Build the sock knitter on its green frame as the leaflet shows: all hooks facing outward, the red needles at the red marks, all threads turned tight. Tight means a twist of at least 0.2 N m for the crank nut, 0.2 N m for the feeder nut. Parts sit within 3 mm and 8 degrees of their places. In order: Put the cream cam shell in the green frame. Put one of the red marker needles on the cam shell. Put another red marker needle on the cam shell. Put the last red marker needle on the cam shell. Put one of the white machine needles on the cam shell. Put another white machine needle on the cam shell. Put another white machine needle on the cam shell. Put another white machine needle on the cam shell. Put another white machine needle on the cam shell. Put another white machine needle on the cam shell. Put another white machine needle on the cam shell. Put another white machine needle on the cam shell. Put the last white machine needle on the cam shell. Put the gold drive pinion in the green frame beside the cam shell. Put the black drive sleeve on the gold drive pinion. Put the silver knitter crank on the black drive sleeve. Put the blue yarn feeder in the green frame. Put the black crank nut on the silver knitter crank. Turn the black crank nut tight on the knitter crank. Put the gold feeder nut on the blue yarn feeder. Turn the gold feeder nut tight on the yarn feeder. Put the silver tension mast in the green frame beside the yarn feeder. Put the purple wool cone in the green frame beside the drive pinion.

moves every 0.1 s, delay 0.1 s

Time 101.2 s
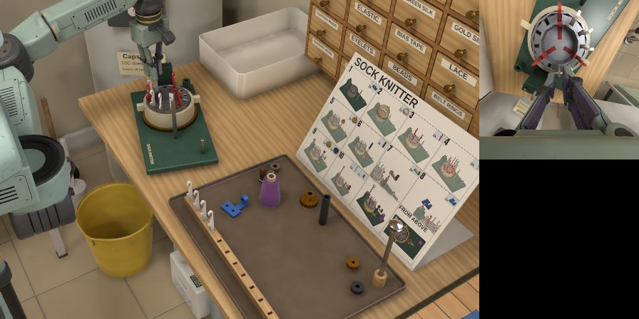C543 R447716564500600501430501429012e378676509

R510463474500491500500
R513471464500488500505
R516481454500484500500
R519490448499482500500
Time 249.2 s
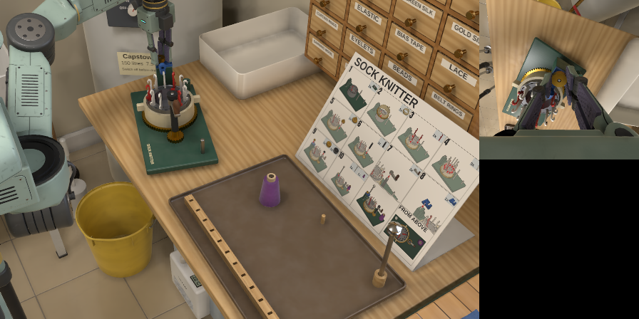C543 R448719582500600500581500559023e393668511

R501499500500556500500
R500499500500557500500
R500499500500543500500
R500499500500520500500
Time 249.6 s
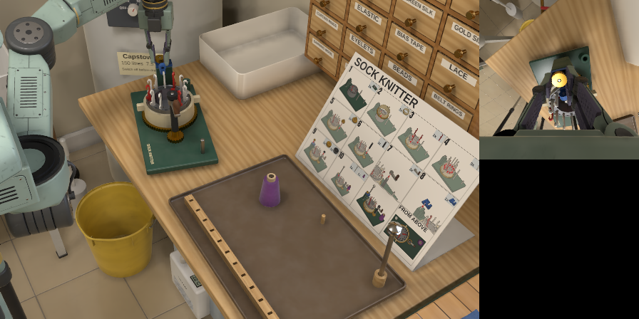C543 R448719582500600500598500482023e392670512

R501499500500505500500
hold
hold
R501499500500500500510
R500499500500500500508
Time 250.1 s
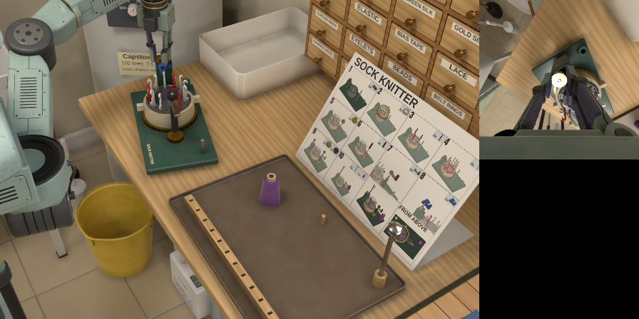C543 R448719582500600500596500472023e392670512

hold
hold
hold
hold
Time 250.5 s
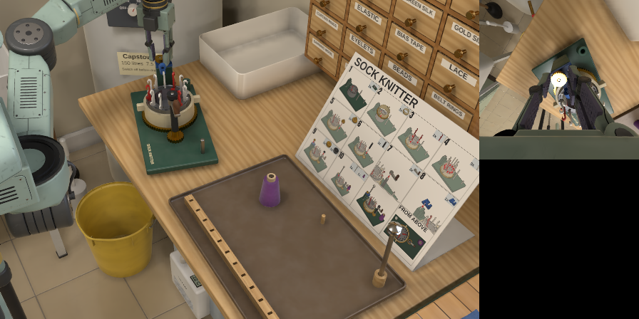C543 R448719582500600500596500472031e392670512

R500501500500488500500
R500500500500466500500
R500500500500450500500
R500500500500445500500
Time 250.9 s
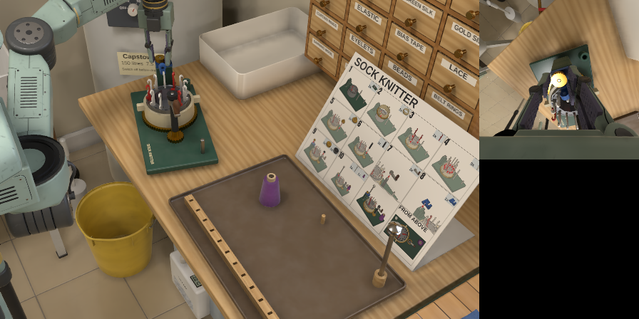C543 R448719582500600500599500514031e393669511

R500500500500445500500
R500500500500445500500
R500500500500445500500
R500500500500445500500
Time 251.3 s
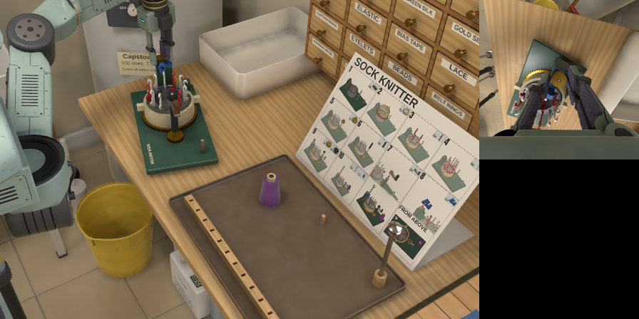C543 R448719582500600500557500582031e393666511

R500500500500444500500
R500500500500444500500
R500500500500444500500
R500500500500445500500
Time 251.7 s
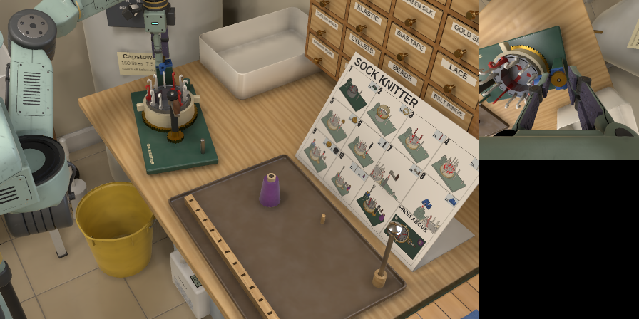C543 R448719582500600500489500599031e394664510

R500499500500457500469
R500499500500478499500
R500500500
hold
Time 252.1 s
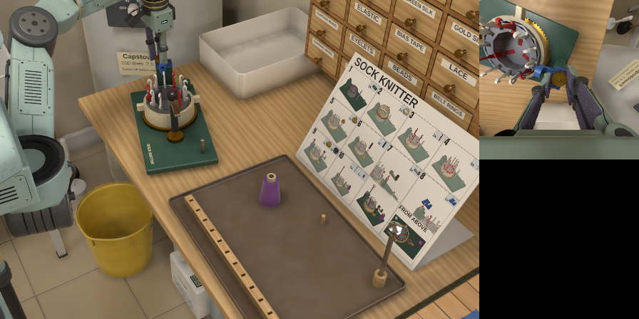C543 R448719582500600500443500582024e395662509

hold
hold
hold
hold
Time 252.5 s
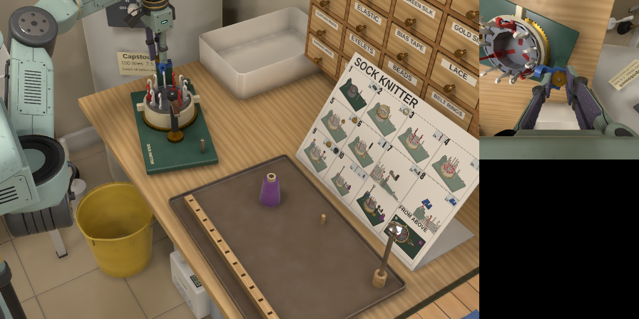C543 R448719582500600500443501582023e395662509

R500500500501512501500
R500500500501534501500
R500500500500550500500
R500500501500554500500
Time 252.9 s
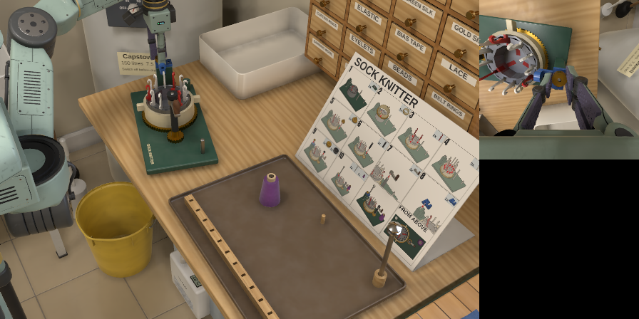C543 R448719582500600500482500598023e394663509

R500500501500555500500
R500500501500555500500
R500500501500555500500
R500500501500556500500
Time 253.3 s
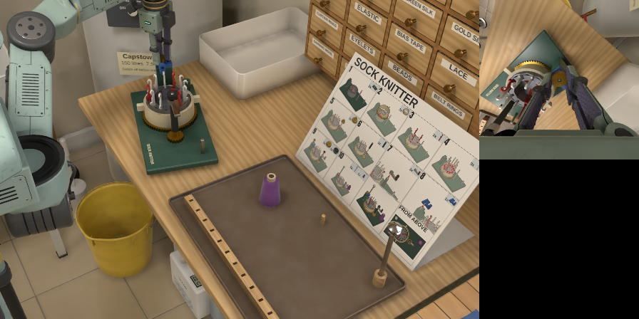C543 R448719582500600500559500580023e393666510

R500500501500556500500
R501500501500555500500
R501500501500556500500
R501500501500555500500
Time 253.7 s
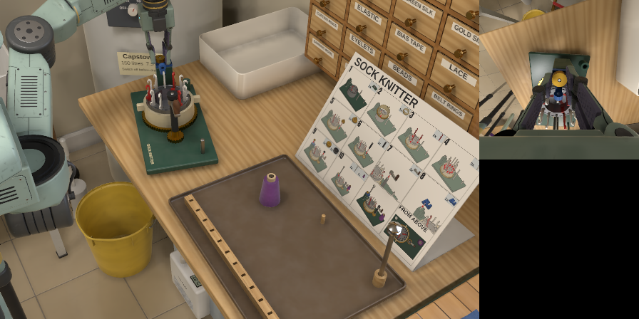C543 R448719582500600500599500511023e392669511

R501500501500543500500
R501500501500521500500
hold
hold
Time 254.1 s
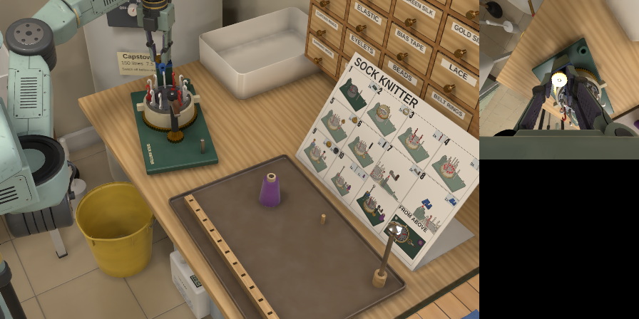C543 R448719582500600500596500472023e392670512

R501500500500500500510
R501500500500500500508
hold
hold
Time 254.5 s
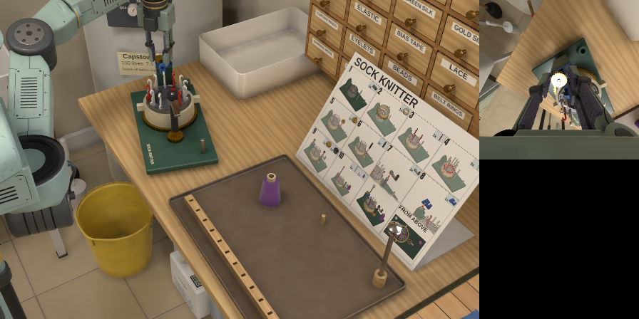C543 R448719582500600500596500472031e393670512

R500500500500496500500
R500500500500477500500
R500500500500456500500
R500500500500447500500
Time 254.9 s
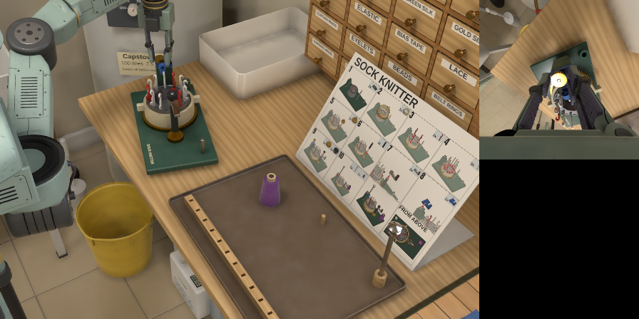C543 R448719582500600500600500494031e393670512

R500500500500444500500
R500500500500444500500
R500500500500445500500
R500500500500445500500
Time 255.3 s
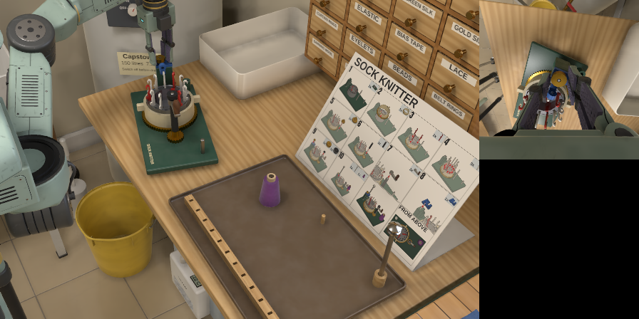C543 R448719582500600500566500575031e393667511

R500500500500444500500
R500500500500445500500
R500500500500444500500
R500500500500444500500
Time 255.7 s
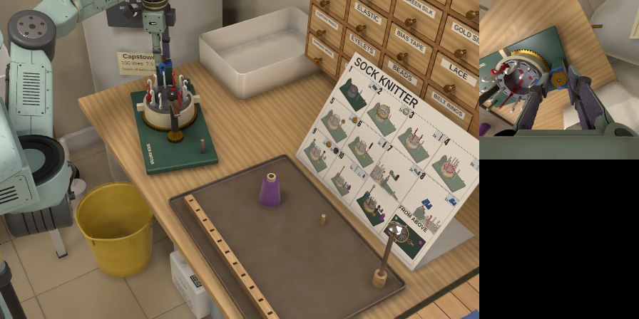C543 R448719582500600500490500599031e394664510

R500500500500448500469
R500499500500467500500
R500500500500487500500
hold
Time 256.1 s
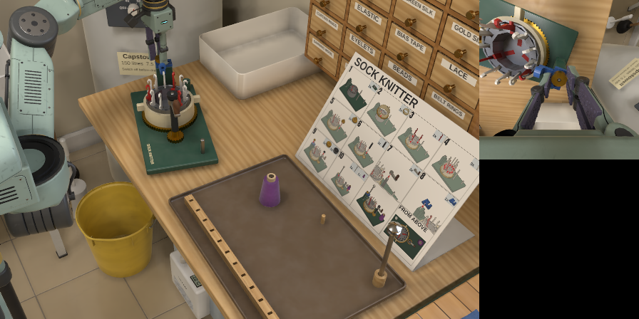C543 R448719582500600500443500582024e395662509

hold
hold
R500500500500504500500
R500500500500523500500
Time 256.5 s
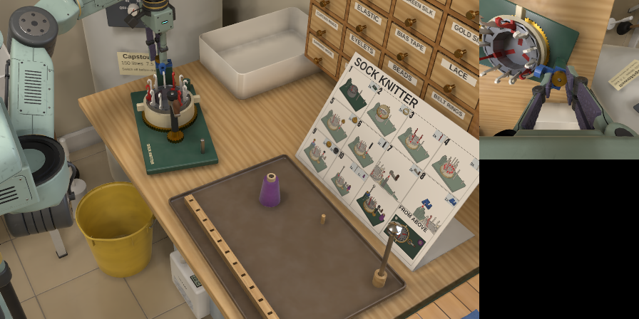C543 R448719582500600500445500583023e395662509

R500500500500543500500
R500500501500553500500
R500500501500555500500
R500500501500555500500
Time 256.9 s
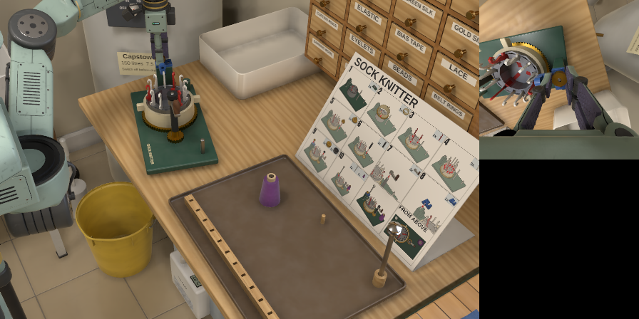C543 R448719582500600500513500599023e394665510

R500500501500555500500
R500500501500556500500
R500500501500556500500
R500500501500555500500
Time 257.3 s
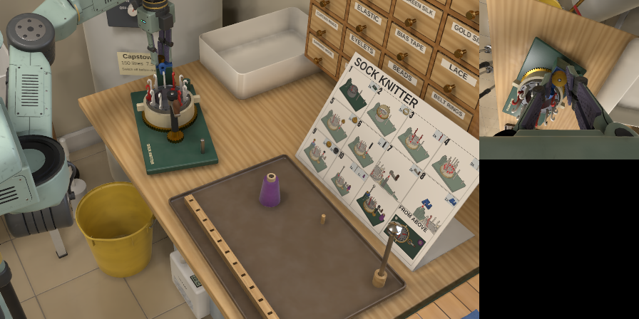C543 R448719582500600500581500558023e393667511

R501500501500555500500
R501500501500555500500
R501500501500551500500
R501500501500533500500
